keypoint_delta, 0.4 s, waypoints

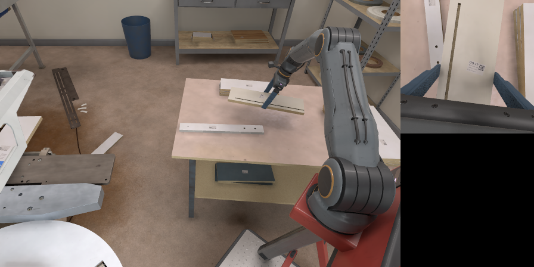R 383 796 1106, -30 95 7, 25 1 97, 126. Camera 939, 3 69 72, 100 -4 0

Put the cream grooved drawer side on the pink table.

R542567530495501520509498495
